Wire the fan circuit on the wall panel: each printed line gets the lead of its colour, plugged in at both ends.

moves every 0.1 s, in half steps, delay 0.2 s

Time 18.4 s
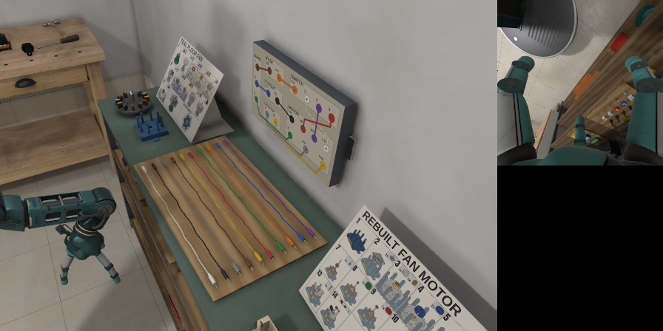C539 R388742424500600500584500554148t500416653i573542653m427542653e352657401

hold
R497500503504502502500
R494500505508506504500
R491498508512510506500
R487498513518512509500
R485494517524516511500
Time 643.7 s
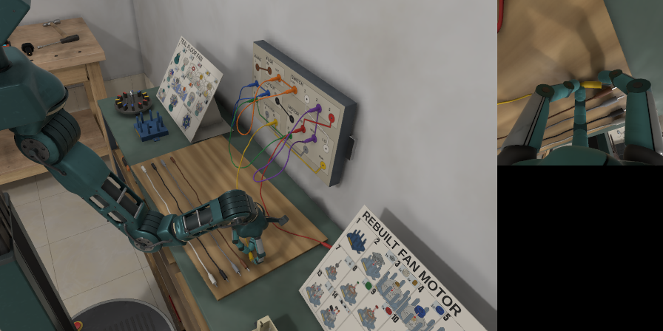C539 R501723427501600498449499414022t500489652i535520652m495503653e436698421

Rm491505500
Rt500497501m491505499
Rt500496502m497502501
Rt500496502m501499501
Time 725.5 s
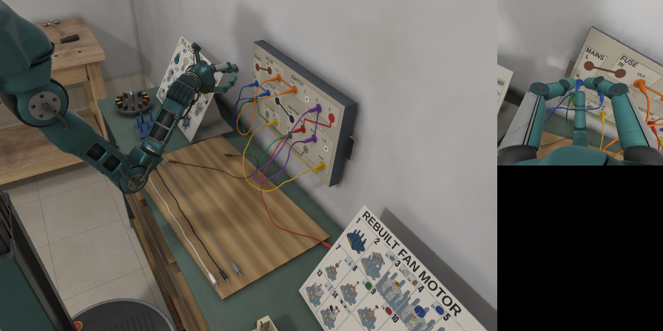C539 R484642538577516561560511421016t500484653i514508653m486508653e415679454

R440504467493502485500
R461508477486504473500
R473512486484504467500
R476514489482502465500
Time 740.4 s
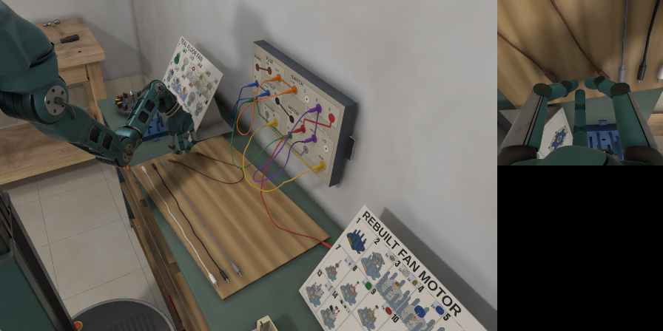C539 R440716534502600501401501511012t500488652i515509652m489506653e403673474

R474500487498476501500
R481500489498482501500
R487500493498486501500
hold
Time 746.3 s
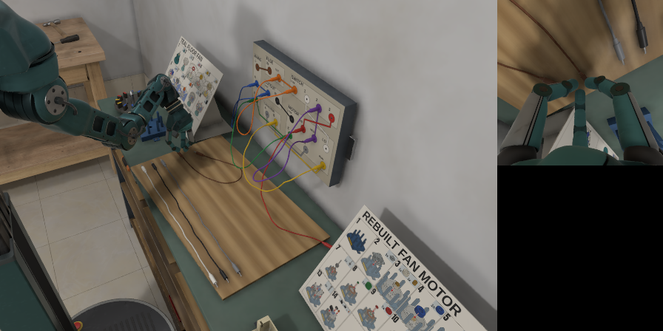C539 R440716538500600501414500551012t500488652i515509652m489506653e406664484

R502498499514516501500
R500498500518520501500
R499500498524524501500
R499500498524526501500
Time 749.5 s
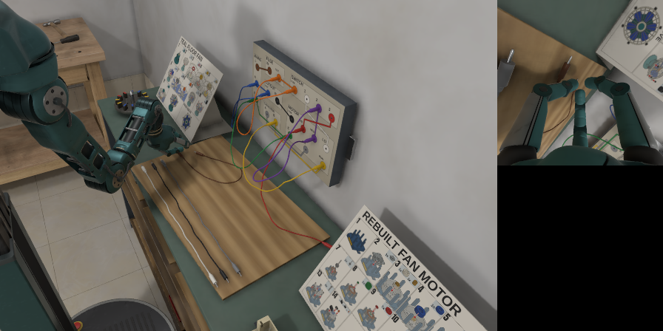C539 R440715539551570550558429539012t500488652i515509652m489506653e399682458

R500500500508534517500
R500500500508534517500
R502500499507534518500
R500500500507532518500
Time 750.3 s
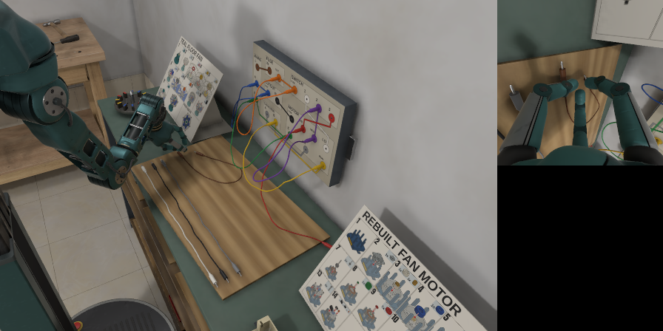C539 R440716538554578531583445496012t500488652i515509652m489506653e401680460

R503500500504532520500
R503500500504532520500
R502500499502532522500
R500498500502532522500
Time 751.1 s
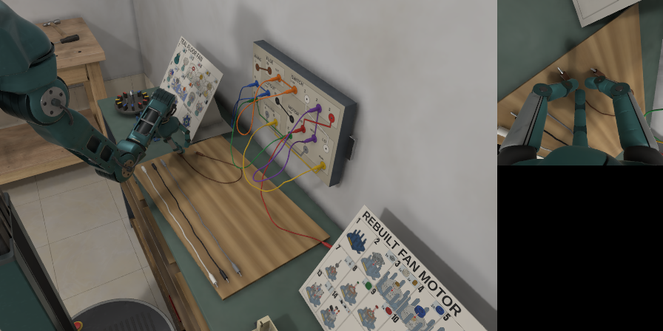C539 R439716538538592512584472453012t500488652i515509652m489506653e405678465

R502500499499530524500
R502500499497530525500
R502500499499528527500
R503502497499526524500
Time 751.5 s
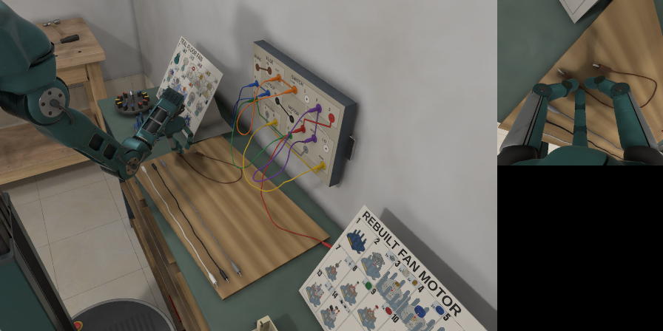C539 R439717537523597506575486435012t500488652i515509652m489506653e409676466

R503500497498524523500
R502500499498520520500
R502502499498516517500
R502502499499512511500
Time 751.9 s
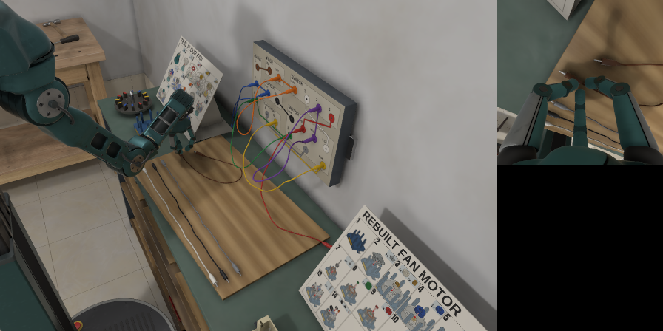C539 R439717537506600502563498422012t500488652i515509652m489506653e413674467

R500500500499506506500
hold
hold
Rt500488500i499499500m497502500
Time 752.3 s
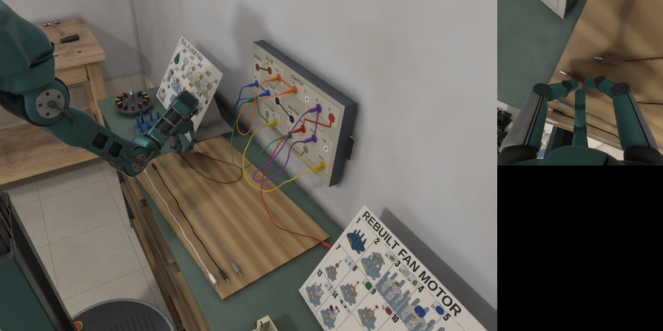C539 R439717537498600501557502418012t500488652i515509652m489506653e415673468

Rt500489499
Rt500488499
Rt500484500
Rt500483501
hold
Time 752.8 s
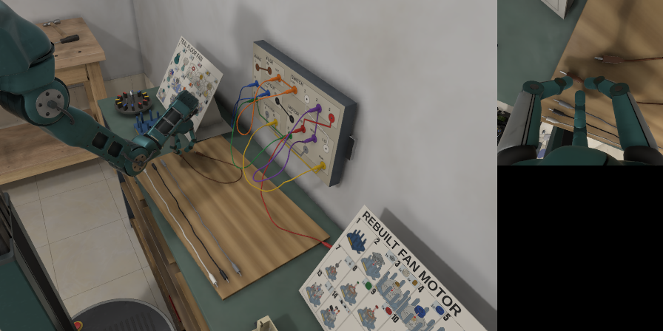C539 R439717537499600501557502418020t500477651i514508652m487508653e415673468

hold
hold
hold
Rt500510500i508505500
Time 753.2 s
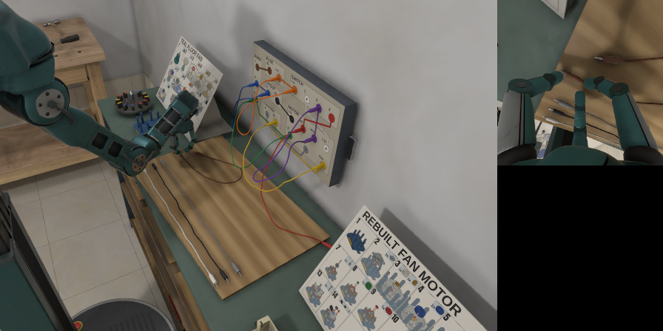C539 R439717537499600501557502418032t500460652i514508652m486508653e415673468

Rt500512502i508504499
Rt500512502i508505499
Rt500514500i510506500
Rt500513498i511506501
Ri512507501
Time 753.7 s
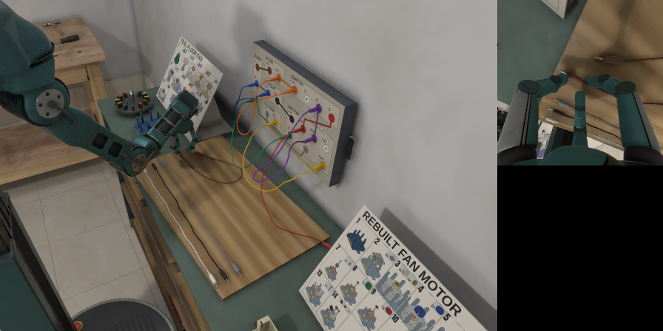C539 R439717537499600501557502418030t500471654i521512652m486508653e415673468

hold
hold
hold
hold
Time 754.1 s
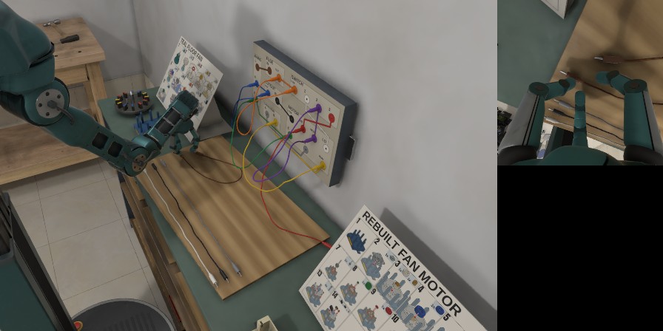C539 R439717537499600501557502418031t500483652i533519653m486508653e415673468

Rt500487500i492495502
Ri493496503
Rt500486500i492495502
Rt500485500i489494499
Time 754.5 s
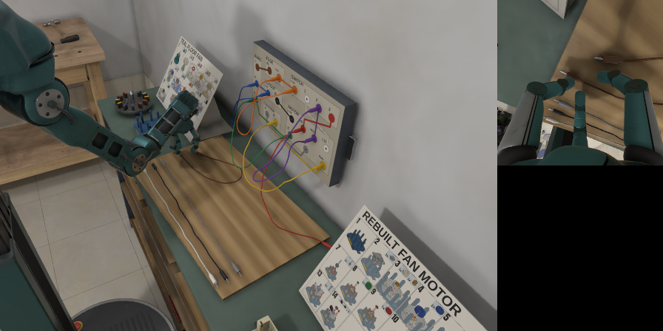C539 R439717537499600501557502418034t500477652i532519654m486508653e415673468

Ri488493498
Ri488493498
hold
hold
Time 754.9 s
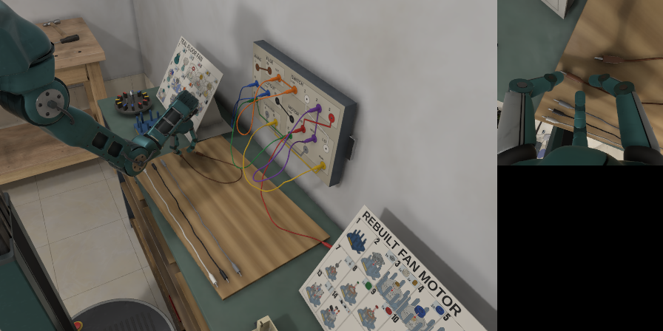C539 R439717537499600501557502418036t500460652i520512654m486508653e415673468

Ri498499499
hold
hold
R497512500500496500500
R496522501502494499500
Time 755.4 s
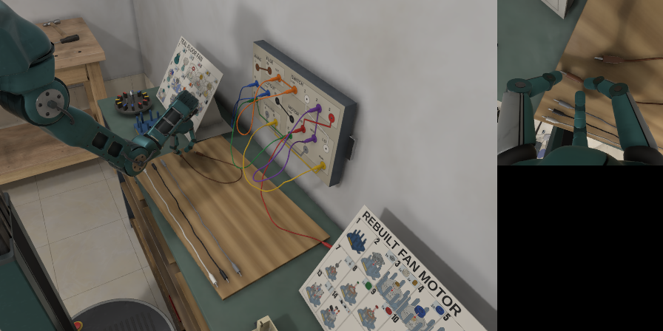C539 R439717537499600501557502418032t500459652i514508652m486508653e415673468

R496526501
R497522500500498500500
R497518500
R500514500
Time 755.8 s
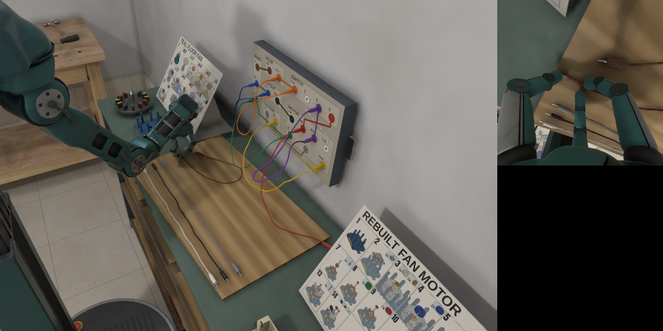C539 R439721537499600502559502420032t500459652i514508652m486508653e414674467

hold
Rt500501500
Rt500502500
hold
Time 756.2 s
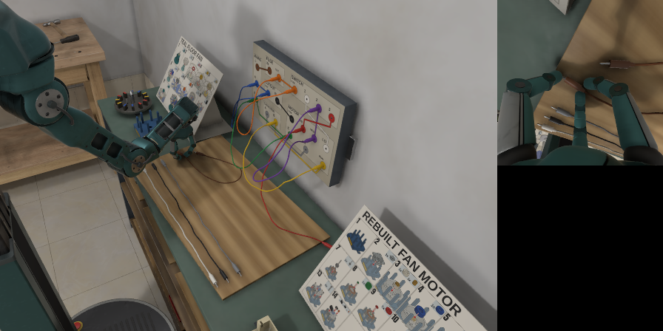C539 R438723537499600502560502420032t500459652i514508652m486508652e414674467

Rt500502500
hold
Rm499500501
Rt500501500
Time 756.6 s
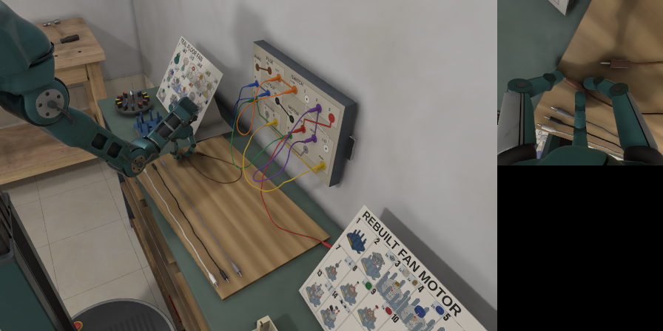C539 R439723537499600502560502420031t500460652i514508652m486508652e414674467

Rt500499500
Rm499501501
R500504500t500498500
Rt500498500m498501501
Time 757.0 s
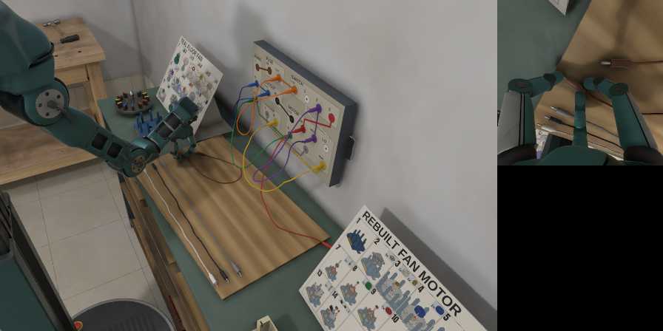C539 R439723537499600502560502420031t500460652i514508652m487508652e414674467

R500502500496500498500
R498502501493500495500m497502501
Rt500501500
R500500500497500497500t500502500m497502501
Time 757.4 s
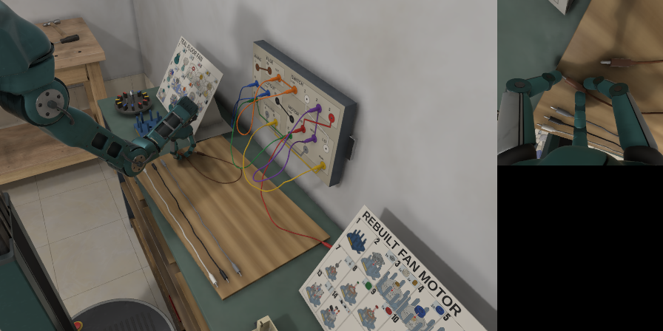C539 R439723537500600500560500420032t500458652i514508652m487508653e414674467

Rt500503500
Rt500504500m499501500
Rt500504500m501499500
Rm502499499
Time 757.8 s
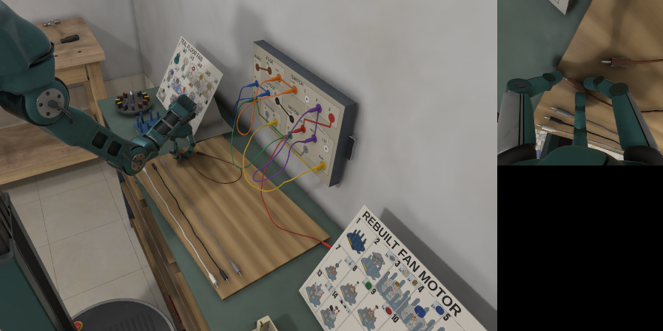C539 R438723537502600498560498420033t500460652i514508652m484509653e414673468

Rt500500501
Rt500497500
Rt500495500
R500502500t500493499
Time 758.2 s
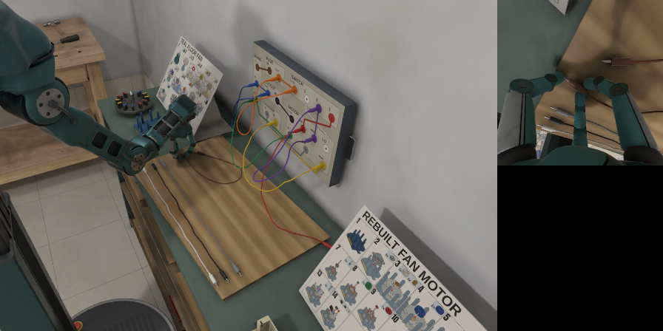C539 R438723537502600498560498420030t500462653i514508652m486508652e414673468

Rt500493499
Rt500495500
Rt500500501
Ri498499500m502499500
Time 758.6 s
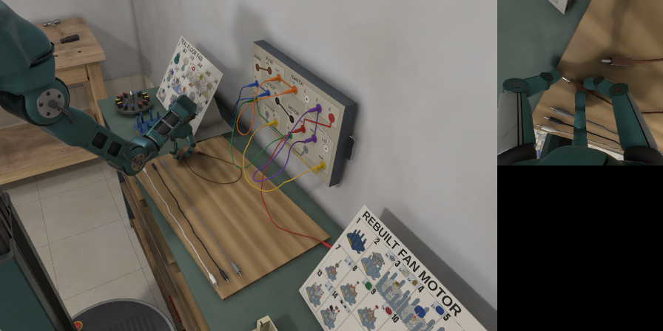C539 R439723537502600498560498420035t500455652i514508652m486508652e414673468

Rt500505500i492495500m507496500
Rt500508500
Rt500511499i492495500m507496500
Rt500506500i490494498m510494498
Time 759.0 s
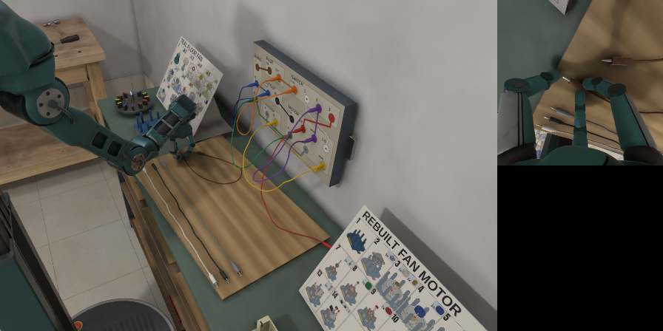C539 R438723537502600498560498420031t500456653i511506653m488507653e414673468

Ri488493496m511494497
Rt500500499i485491492m512493495
Rt500498499
Rt500496499i486492491
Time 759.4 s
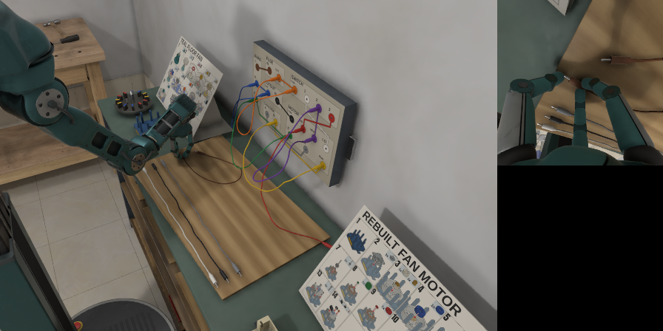C539 R439722537502600499560498420024t500462653i510506656m489506656e414673468

hold
Rt500499501
hold
hold
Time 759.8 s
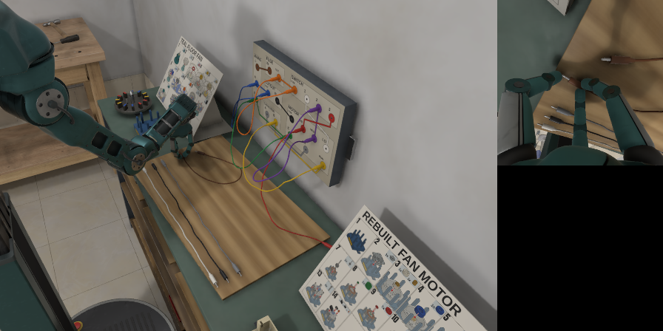C539 R439722537502600499560498420026t500459652i509505655m489506656e414673468

Ri490494493m509495495
Ri495497496m506497496
hold
Ri494496496
hold
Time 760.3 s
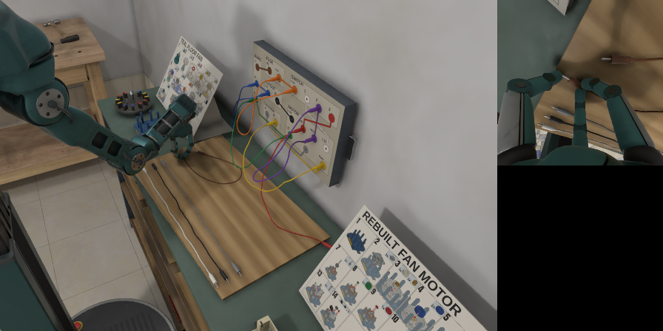C539 R439723537502600498560498420026t500459653i510506654m490506655e414673468

Ri494496496m505497497
hold
hold
hold
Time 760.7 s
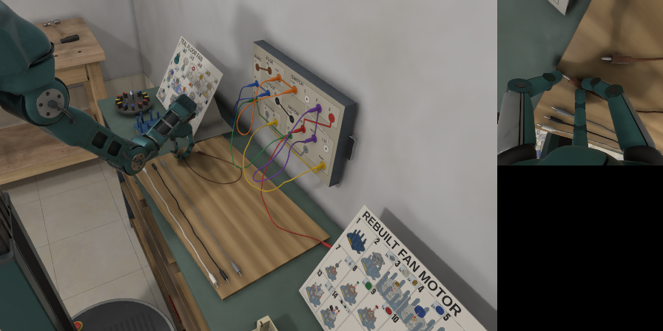C539 R439723537502600498560498420027t500459653i510506654m489506654e414673468

hold
R500502500
R500500500
hold
hold
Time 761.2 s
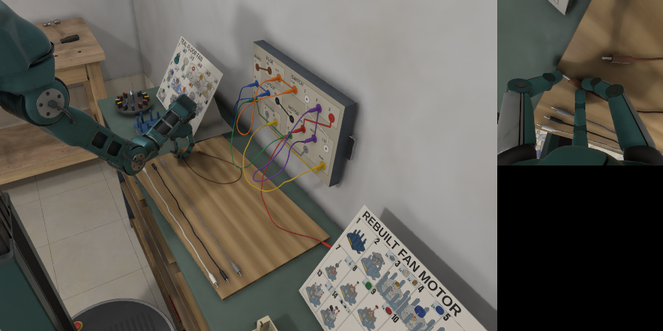C539 R439723537502600498560498420027t500459653i511506653m489506654e414673468

hold
Ri503502500m497502500
Ri504503500m495503500
Ri505503500m495503500
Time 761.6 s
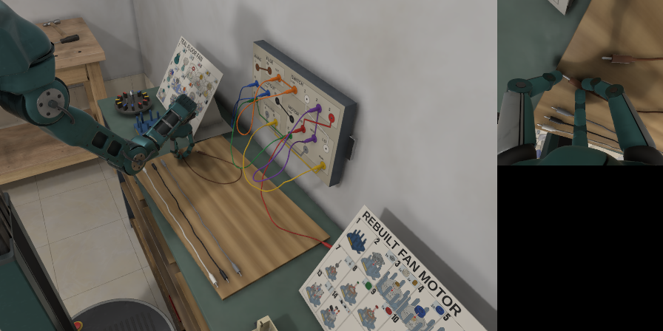C539 R438723537502600498560498420027t500459653i510506653m489506654e414673468

Ri503502500m497501500
Ri499500500m501500500
Rm502499500
hold
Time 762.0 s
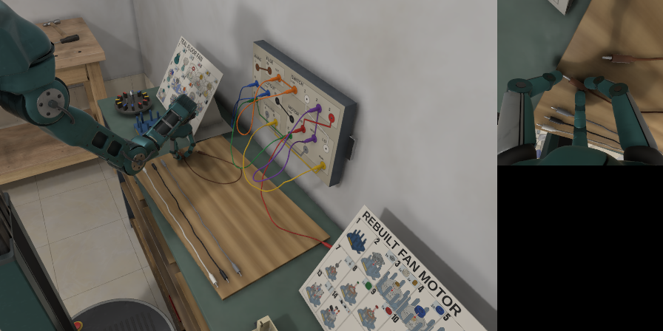C539 R439723537502600498560498420034t500459653i515509653m485509654e414673468

Ri498499500m503498500
Ri499500500m501499500
hold
Rm500500499
